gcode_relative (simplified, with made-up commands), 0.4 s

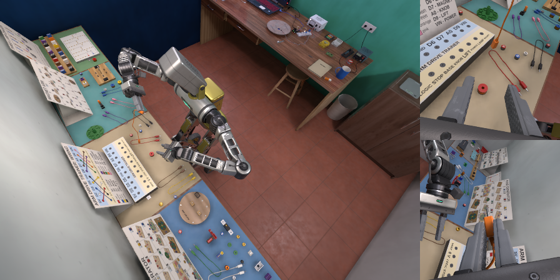R 386 19 484, 24 91 -34, 56 16 81, 11. L 383 125 214, 36 -77 -53, -90 -43 0, 40. Base. Camera 517 623 1245, -34 -32 -88, -78 62 8

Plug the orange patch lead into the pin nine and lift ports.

T1 G91 G1 X0.0 Y0.0 Z0.0 A0.0 B0.0 C0.0 S0.0
